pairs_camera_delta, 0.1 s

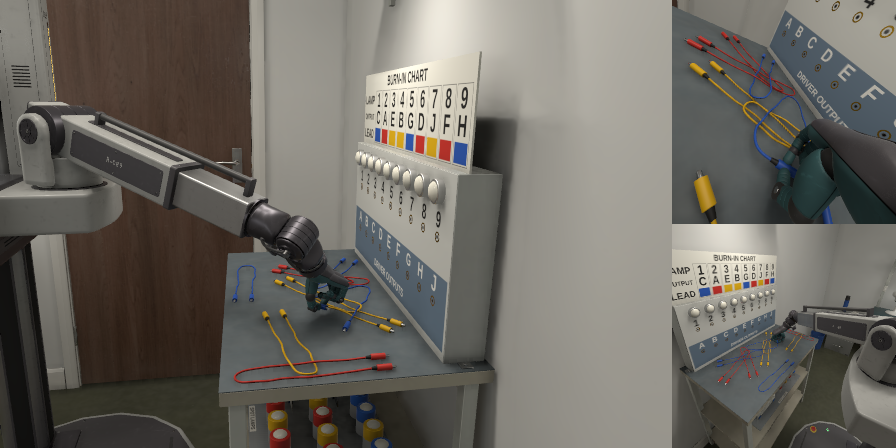R -34 197 1123, -9 96 28, 65 -16 75, 0, tips 17 38 104, 19 57 102, 7 32 70, -8 29 65, -17 31 57. Base. Camera 469, 2 -97 -23

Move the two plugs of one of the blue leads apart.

position x=-6 y=-1 z=+12 rotation rx=+0.6 ry=-14.1 rz=-2.9 thumb thumb_x=+4 thumb_y=+19 thumb_z=-13 index index_x=+4 index_y=-15 index_z=-11 ring ring_x=+0 ring_y=+0 ring_z=-1 little little_x=+0 little_y=+0 little_z=+1 | base forward=+0 left=+0 turn_left=+0.0
